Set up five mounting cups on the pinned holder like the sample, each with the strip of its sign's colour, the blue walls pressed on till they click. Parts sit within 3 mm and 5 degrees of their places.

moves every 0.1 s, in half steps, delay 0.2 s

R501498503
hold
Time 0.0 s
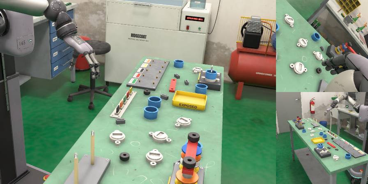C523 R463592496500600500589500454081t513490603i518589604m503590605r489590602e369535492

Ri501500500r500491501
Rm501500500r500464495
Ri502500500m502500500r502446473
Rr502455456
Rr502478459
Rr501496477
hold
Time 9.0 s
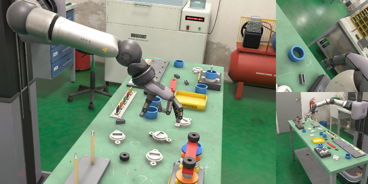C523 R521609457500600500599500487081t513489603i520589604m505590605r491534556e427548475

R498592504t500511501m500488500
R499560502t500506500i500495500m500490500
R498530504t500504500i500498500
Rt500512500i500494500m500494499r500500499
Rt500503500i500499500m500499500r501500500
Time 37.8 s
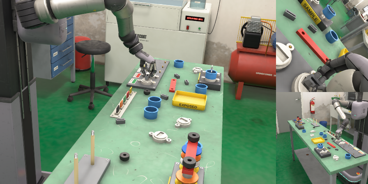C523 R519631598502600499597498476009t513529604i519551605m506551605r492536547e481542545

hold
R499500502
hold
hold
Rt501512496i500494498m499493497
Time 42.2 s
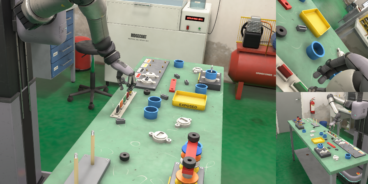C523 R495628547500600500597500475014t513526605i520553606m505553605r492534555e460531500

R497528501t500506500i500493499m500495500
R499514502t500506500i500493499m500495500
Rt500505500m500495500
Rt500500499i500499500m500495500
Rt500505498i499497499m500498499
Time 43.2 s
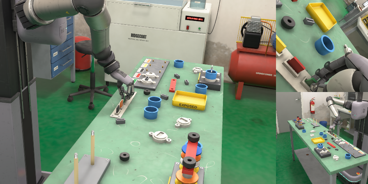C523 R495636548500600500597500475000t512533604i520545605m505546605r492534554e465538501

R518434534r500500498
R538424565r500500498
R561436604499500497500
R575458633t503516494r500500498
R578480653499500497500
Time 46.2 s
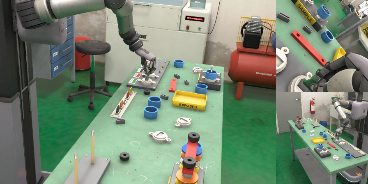C523 R519628598503600499596497471000t512534604i519545605m505546605r492536546e480540545

hold
R500506500
R500510500t502512496i499493497m500494497
R500510500t501504499i500497499m500498499
Rt500499500i500501500m500501500
Rt500498500i500502500m500502500
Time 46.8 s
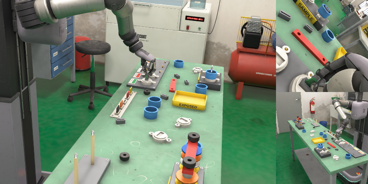C523 R519629598503600499596497471000t512534604i519545605m505546605r492536546e481541546

Rt500497500i500504500m500504500
Rt500496500i500505500m500505500
Rt500496500i500505500r500499504
Rr500498506
Rt501498500r500498507
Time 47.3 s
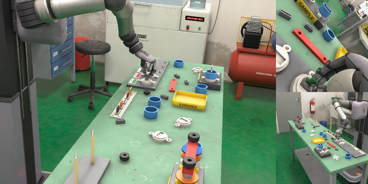C523 R519630598503600499596497471006t512530605i520548605m505549605r492536546e481542546

hold
R497496501r500500503
R497480501r500500502
R501464494500502500500t500496500i500504500m500504500e496482482
R513466462500508500500t500488500i500512500m500512500e495480461
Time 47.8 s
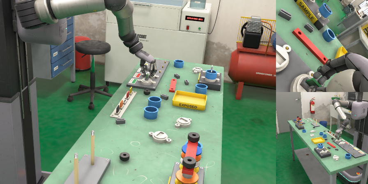C523 R519630598503600499596497471012t513527605i520552605m505552605r492534554e481542546

R526478419502516501500t500480500i500520500m500520500e494484438
R539490381502522501500t500480500i500520500m500520500e490486418
R548494358502526501500e486490409
R549496348499526502500e481490407
R551498344499528502500e479498410
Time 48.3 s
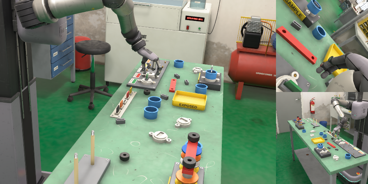C523 R523625588503600499594497465046t513510605i520569606m505569605r492534555e480538538

R552498342499528502500
R552498342499528502500
R552498342502528501500
R552498342502528501500e474512433
R552498342500528500500e477516441
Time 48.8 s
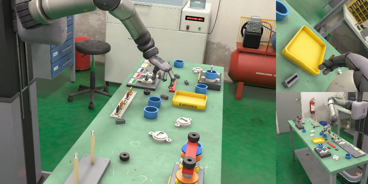C523 R533625558502600499586498448059t513503605i520575605m505575605r492534555e476538520

R551498344499528502500e481522450
R549500349499528502500e485526459
R544502363500526500500
R536508390500520500500
R525514421500514500500
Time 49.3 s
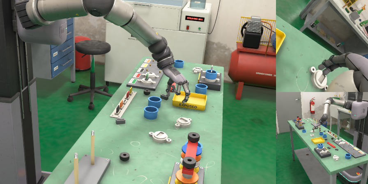C523 R544625527500600500574500433060t513503605i520575605m505575605r492534555e471541509

R515512454
hold
hold
hold
hold
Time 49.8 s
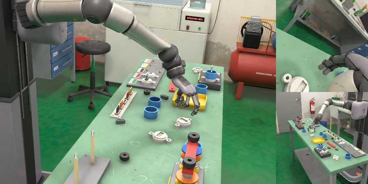C523 R549627511500600500567500426060t513503605i520575605m505575605r492534555e471545506

hold
hold
hold
R497496505
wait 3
R496530507500502500500
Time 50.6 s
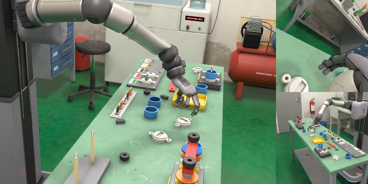C523 R549627511500600500567500426060t513503605i520575605m505575605r492534555e471545506

R495558509
R495572509
R498562508t500503500i500496500m500496500
R497544505t500504500i500495500m500495500
R498528504m500495500
Rt500504500i500495500m500495500
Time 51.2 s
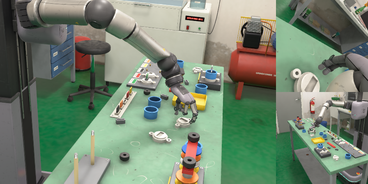C523 R549636512500600500567500425059t513503605i520575605m505575605r492534555e473550509

Rt500504500i500495500m500495500
R499500502t500504500
Rt500504500i500498500m500498500
hold
Rt500510499i500495499m500495499r500500498
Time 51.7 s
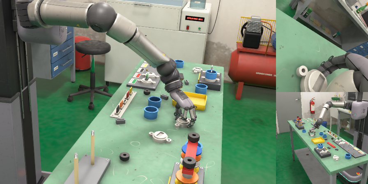C523 R549640512500600500567500425046t513509605i520567605m505568605r492534555e474552510

R499494502t501517498i499492499m500492498
R498476504r500500497e494492490
R496450507498498499500t501518497i499490499m500490498
R493416530498486499500r500500498
R489396560500470500500r500500498
R483406604500450500500r500500498
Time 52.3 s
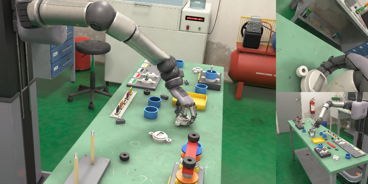C523 R549636513500600500567500426043t513510605i520566605m505567605r492534552e473551509

R474432642500430500500e486446502
R470462667500418500500r500500498e497464514
R468482679500410500500e508480524
R468492684500408500500e516488535
R469498687500408500500r500501498e522494545
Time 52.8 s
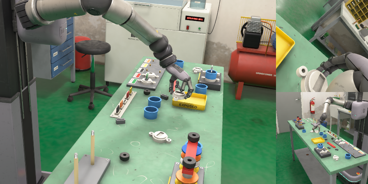C523 R545622535500600500590500457043t513510604i520566605m505566605r492534550e470539508

R469498687500408500500e526498554
R469500687500408500500e529502562
R467500686502408501500e530506572
R467500686502408501500t502518497r500501500e530510581
R467498686502408501500e529518587
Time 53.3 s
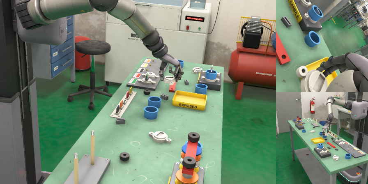C523 R539622571500600499598500519043t513510604i520566605m505566605r492535547e474537517

R469498687500408500500e530542585
R469498687501408498500e529566583
R470500685501408498500e527596584
R470504676501410498500e519612593
R472514663503416499500
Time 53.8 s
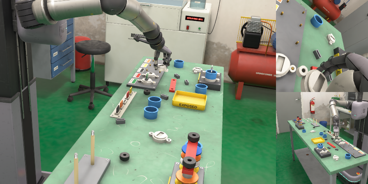C523 R533622608500600499569501572043t513510604i520566605m505566605r492536547e480543533

R475528627502432501500
R480538586502454501500
R487532547501474498500
hold
hold
